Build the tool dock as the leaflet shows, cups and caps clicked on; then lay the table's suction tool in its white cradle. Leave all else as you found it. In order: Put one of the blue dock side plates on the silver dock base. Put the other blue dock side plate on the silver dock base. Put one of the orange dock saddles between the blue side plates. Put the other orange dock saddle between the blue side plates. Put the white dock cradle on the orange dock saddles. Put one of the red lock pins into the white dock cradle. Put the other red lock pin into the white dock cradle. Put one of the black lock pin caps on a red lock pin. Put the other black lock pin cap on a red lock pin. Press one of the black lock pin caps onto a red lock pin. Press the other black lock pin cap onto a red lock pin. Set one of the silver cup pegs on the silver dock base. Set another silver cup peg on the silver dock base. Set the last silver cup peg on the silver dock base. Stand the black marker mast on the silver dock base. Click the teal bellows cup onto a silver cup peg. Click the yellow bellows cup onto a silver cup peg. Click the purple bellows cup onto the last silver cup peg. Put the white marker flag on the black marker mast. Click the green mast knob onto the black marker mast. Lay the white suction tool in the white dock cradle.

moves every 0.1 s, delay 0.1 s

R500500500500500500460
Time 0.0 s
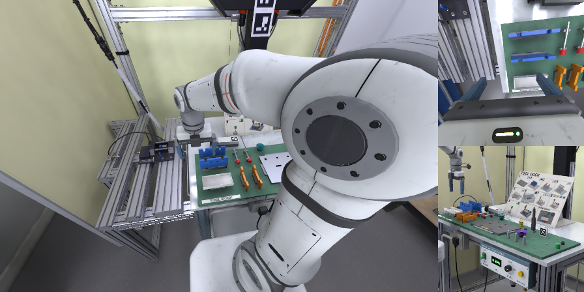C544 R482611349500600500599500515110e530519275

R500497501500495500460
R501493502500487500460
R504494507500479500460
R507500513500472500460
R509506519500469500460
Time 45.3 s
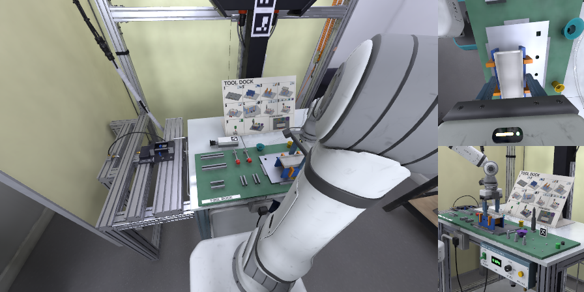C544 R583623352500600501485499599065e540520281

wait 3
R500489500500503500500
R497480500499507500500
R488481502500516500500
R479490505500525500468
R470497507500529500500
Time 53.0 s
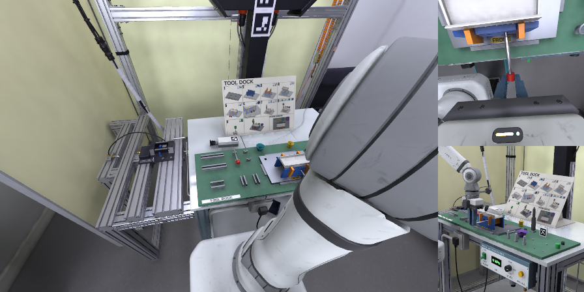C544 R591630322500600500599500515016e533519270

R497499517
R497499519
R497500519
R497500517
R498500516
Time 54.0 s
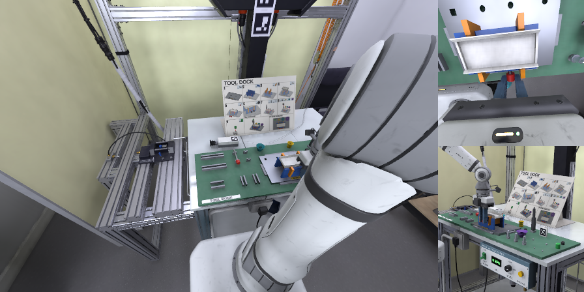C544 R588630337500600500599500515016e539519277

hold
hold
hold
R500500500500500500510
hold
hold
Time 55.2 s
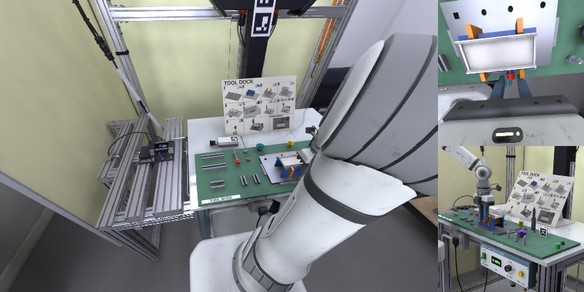C544 R588626338500600500599500515026e538519276

R466473512500500500507
R452484518
R443494520
R440500521500499501500
R439500521
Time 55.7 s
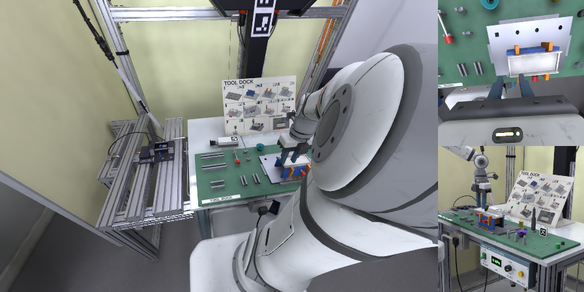C544 R566616346501600500599499515033e533519268

R439500522
R439502522
R441508521
R445514520
R459525515
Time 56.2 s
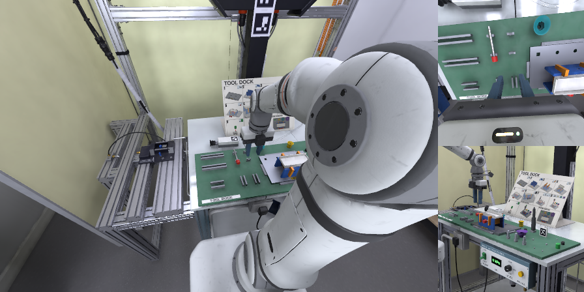C544 R535618357501600500599499516033e534519272

R476532509
R490528503
R496519501
R499512500
R500507500
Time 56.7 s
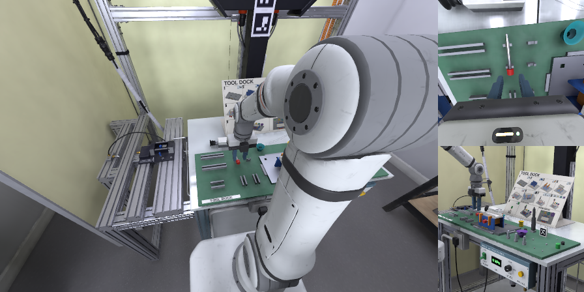C544 R525630361500600500599500515033e532520283

hold
R500501500
hold
hold
hold
R500507500
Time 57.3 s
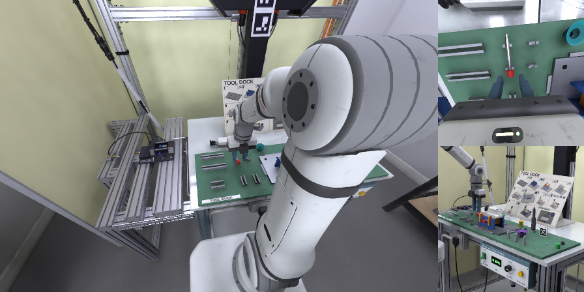C544 R525632361500600500599500515033e532520284

R499513500
R499515500
R500512500
R500507500
hold
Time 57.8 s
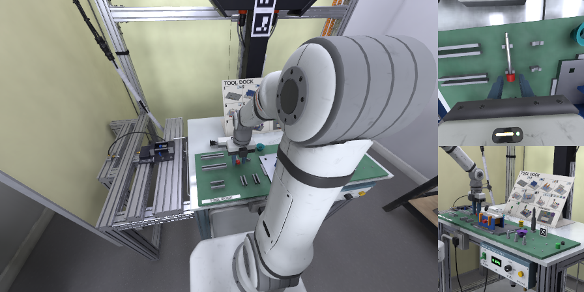C544 R525638361500600500599500515033e532520288

R500500500
R500500500500500500467
hold
hold
hold
hold
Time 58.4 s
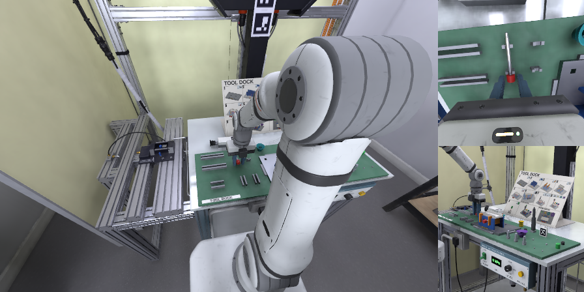C544 R525638361500600500599500515023e532521288

hold
hold
hold
R501484500
R501466499
R506451495
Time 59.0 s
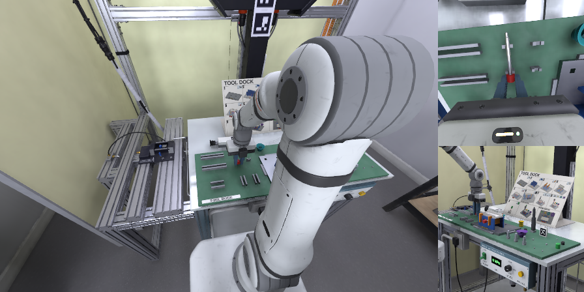C544 R525636361500600500599500516016e532520286

R513448490
R529463479500500500500
R544482469
R552495463
R553500462
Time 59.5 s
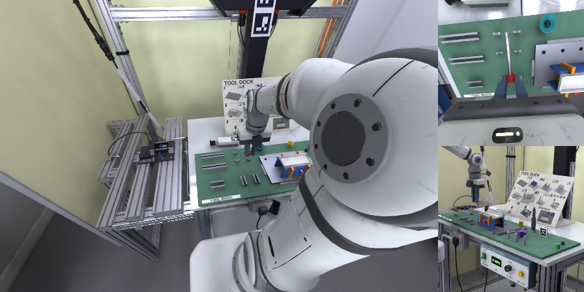C544 R536615353499600501599501516016e534519267

R553501462
R554501462
R554501462
R553502461
R553504462
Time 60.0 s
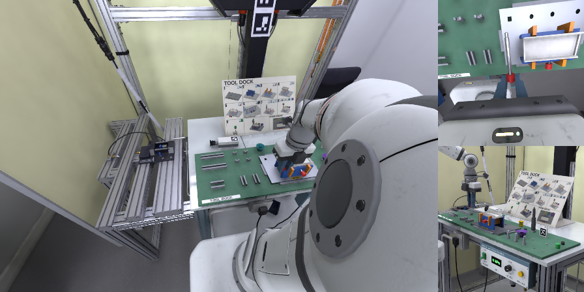C544 R564615333499600501599501516016e527520255

R549508465
R533521477
R515533489
R504531497
R501521500
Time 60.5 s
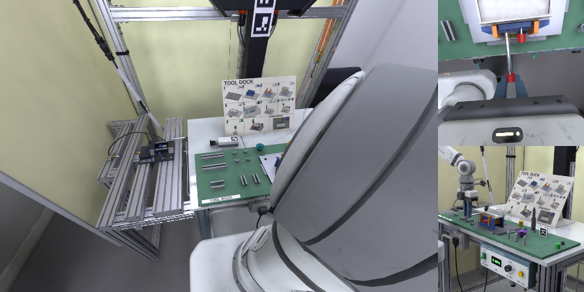C544 R584623319500600501599500515016e525520261

R500511500
R500506500
R500503500
hold
hold
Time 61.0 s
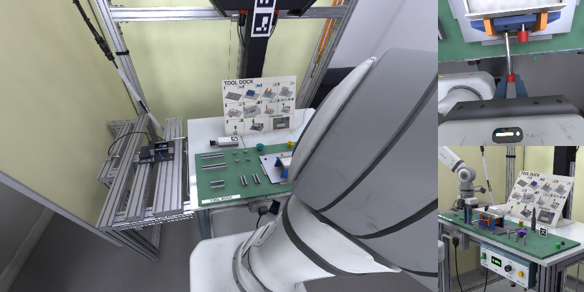C544 R584630319500600500599500516016e528519264

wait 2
R500500502
R499500504
R499500505
R499500505
R499500507
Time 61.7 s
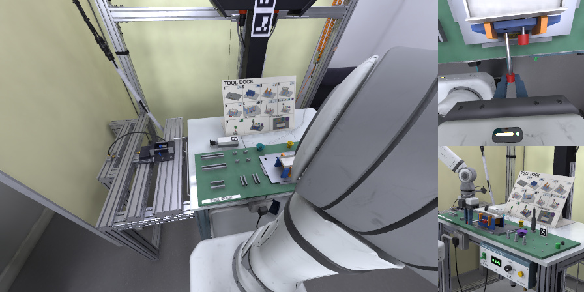C544 R584630320500600500599500515016e529519265

R499500510
R498500513
R497500515
R497500516
R497499516
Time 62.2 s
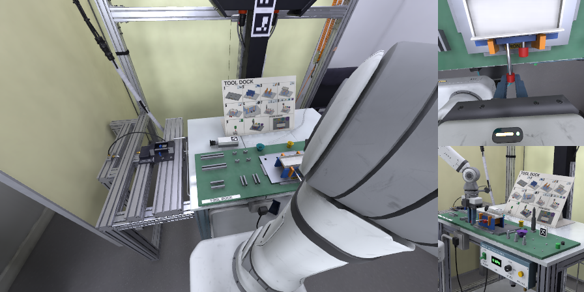C544 R583630326500600500599500515016e532519267

R498499515
R498500513
R499500510
R499499506
R499500503
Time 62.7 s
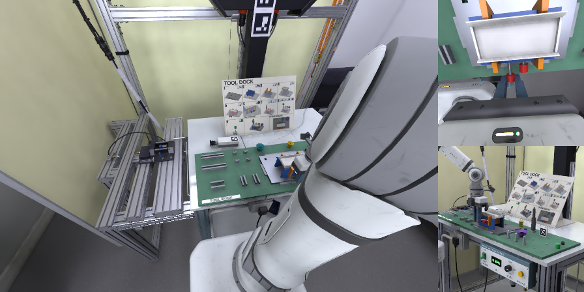C544 R582630333500600500599500515016e535519271

R500500501
hold
hold
R500500500500499500510
R500500500500499500507
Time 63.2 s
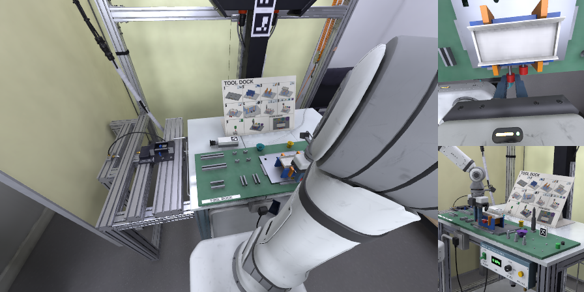C544 R582630334500600500599500515016e535519272

hold
hold
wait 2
R502499492500501500500
R505498486
R508498493
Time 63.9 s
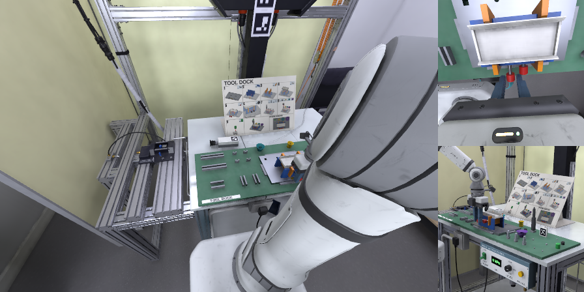C544 R582630332500600500599500516023e534519271

R510500506
R506500514
R500500516
R498499514
R499500510
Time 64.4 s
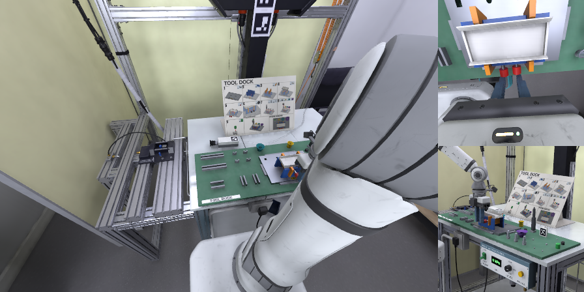C544 R585629335500600500599500516023e537519274

R499500505
hold
hold
hold
R501492497502504499500
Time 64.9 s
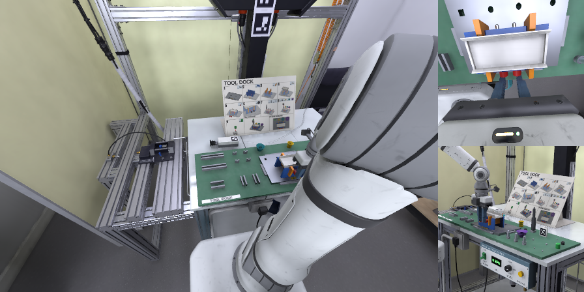C544 R585629337500600500599500516023e538519275

R502483495503509498500
R504471500506517497500
R509465513509524495500
R517473532510528494500
R523488547510529494511
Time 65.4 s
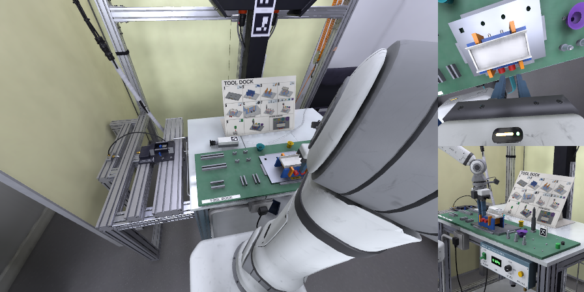C544 R587619339506599508600495492023e532519268

R528498556510529494500
R529499557511529494500
R529500556512530493500
R529503553511530493500
R526512546511529493500
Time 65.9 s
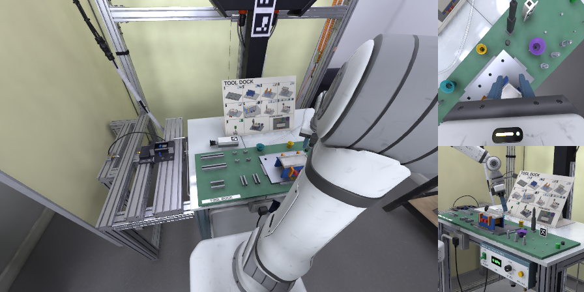C544 R601615366525595518580491441034e542520283

R522521536511529493500
R517527524510525494500
R512528514509521495500
R508524506506515496500
R504517502504509498500
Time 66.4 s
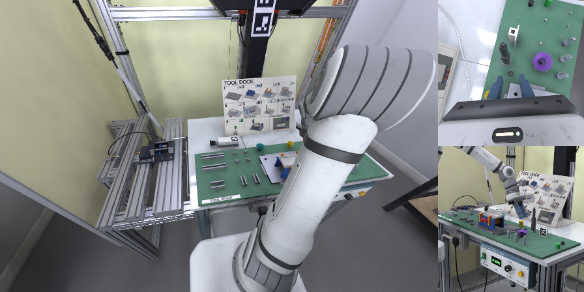C544 R612626383543588518542498409034e550525301

R502510500502505499500
R502506499501503499500
hold
hold
hold
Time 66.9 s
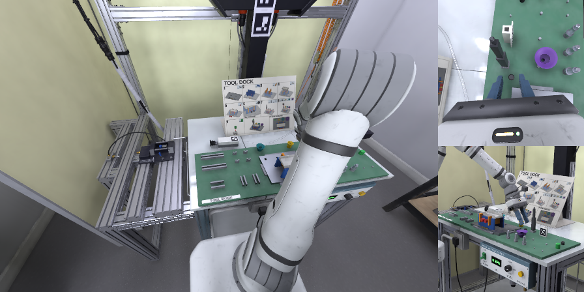C544 R613632383547587516533500405034e551527305

hold
hold
R503508501
R506515502
R508517503
R507513502
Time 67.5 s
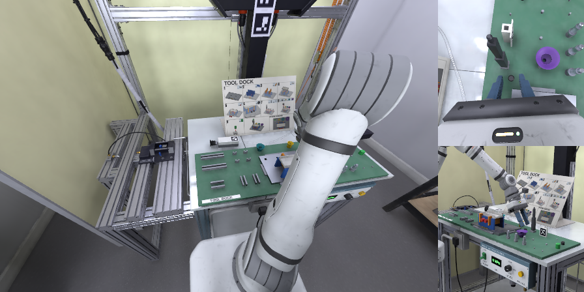C544 R614635384547587516533500406034e552528307

R504507501
hold
hold
R499500500500500500466
hold
R500500500
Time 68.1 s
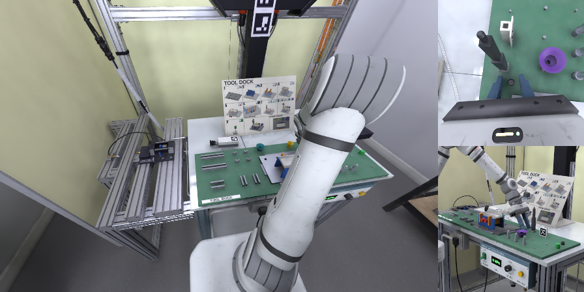C544 R616639384547587516533500406034e554529310

hold
hold
hold
hold
hold
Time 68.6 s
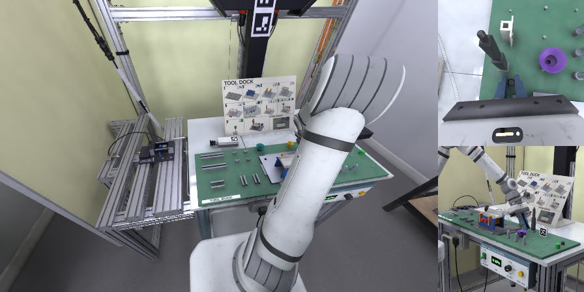C544 R616639384547587516533500406015e554529310

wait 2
R500491499497498502500
R498484498492494505500
R491484497486490508500
R484490496481486511500
R478494495478484513500
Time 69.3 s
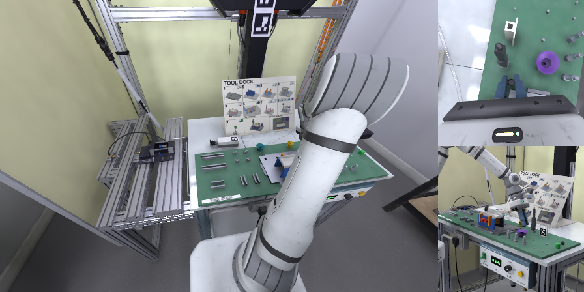C544 R614633383538592508543490410015e554529309

R475497494478483514500
R473498493478484514500
R473498493478484513500
R474498493477484513500
R474497493477484513500
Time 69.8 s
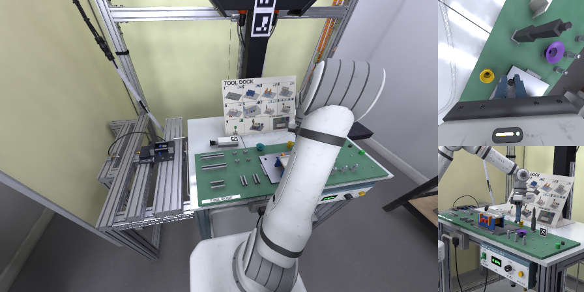C544 R600631380517596478572473436015e555532316

R475497493478484513500
R475496492478484513500
R475495492478484513500
R475495493478484513500
R476495493478484513500
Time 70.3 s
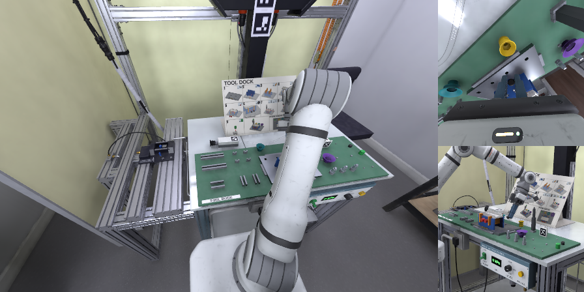C544 R587629376507583445593474472015e554540327

R477495493477484513500
R479495493478484513500
R483497492479484512500
R491500490482487510500
R498504489486490508500
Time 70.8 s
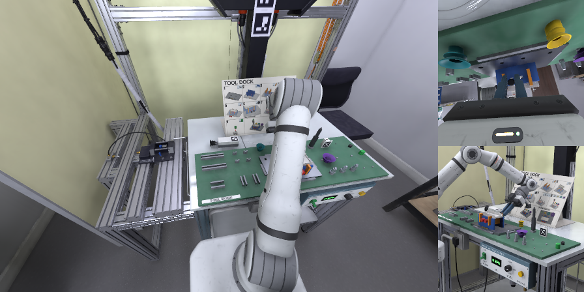C544 R576627372511558419599493508015e550548339

R502506489492494505500
R502506490
R502505492
R501503495
R500502498
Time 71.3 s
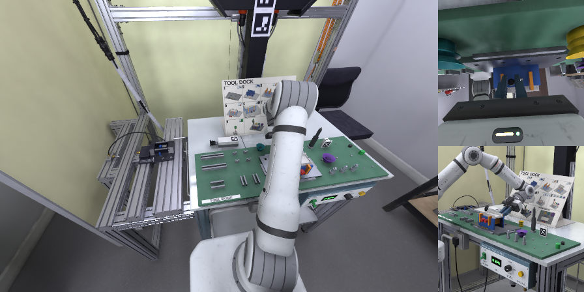C544 R576630367513550415599501516015e550550341

hold
hold
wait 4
R500502497
R500503495
R500502494
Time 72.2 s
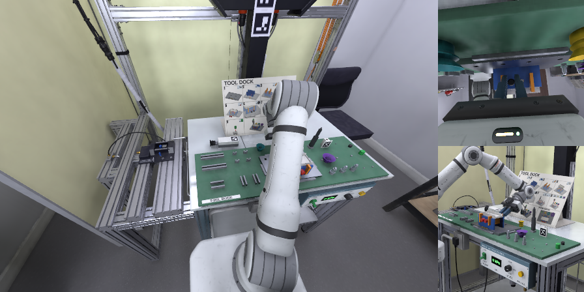C544 R576631366513550415599500516015e550550341

R501501495
R501500495
R501500496
R501499497
R500499498
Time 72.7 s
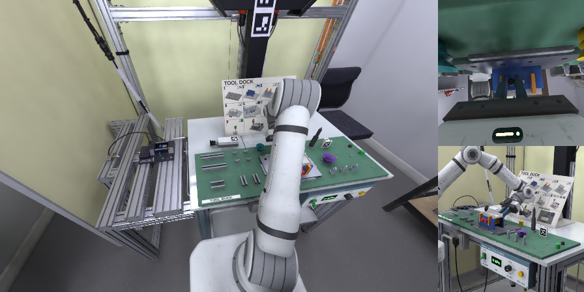C544 R577631364513550415599500516015e550549339

R500499498
R500499498
R501499498
R501499497
R501500497
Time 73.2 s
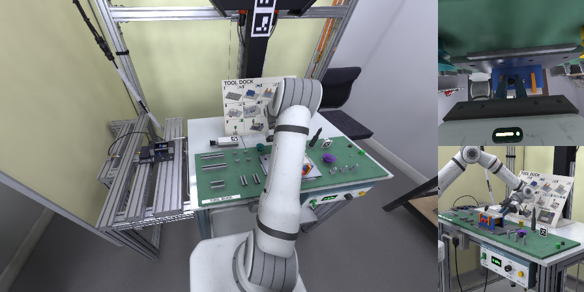C544 R577631363513551415599500516015e550548339

R501501497
hold
R500502499
R500502500
R500502500
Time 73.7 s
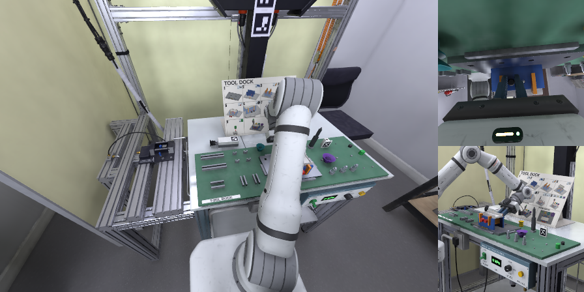C544 R577631362513550415599500516015e550548338

hold
hold
hold
hold
R500500500500500500500
hold
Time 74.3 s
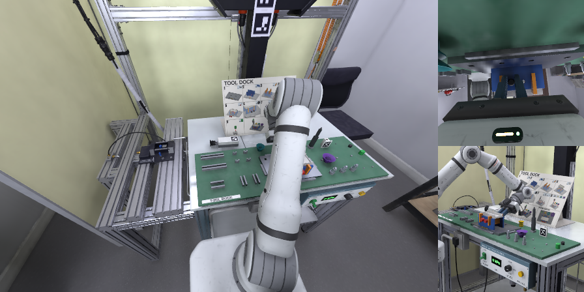C544 R577631362513550414599500516015e550548339

hold
hold
R500500500500500500510
R500500500500500500504
hold
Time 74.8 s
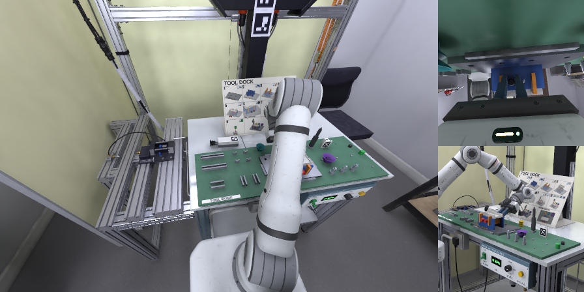C544 R577631362513550414599500516019e550548339

hold
hold
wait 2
R499503505501500500500
R498504511
R497493518505500501500
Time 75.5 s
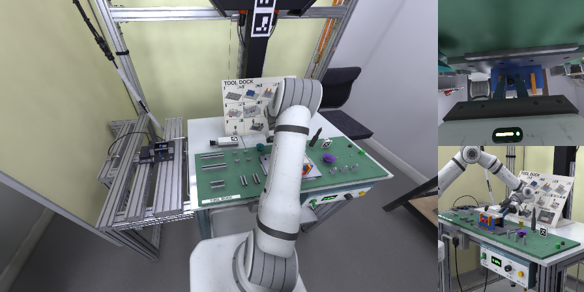C544 R577632363514550415599500516019e550548339

R498479521510500502500
R508468520517500503500
R522466520522500504500
R540478515524500504500
R553493509523500504515
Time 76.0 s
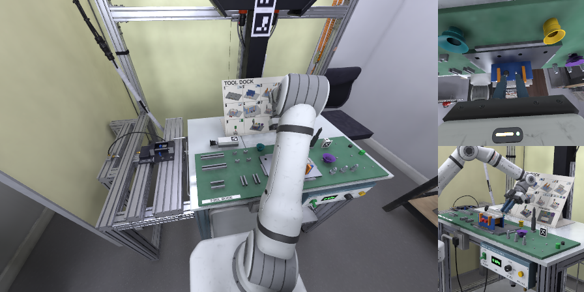C544 R581621373511569428599501516019e551543333

R560502506521500503500
R562503506521500503500
R561503506521500503500
R561503506521500503500
R561503507522500503500
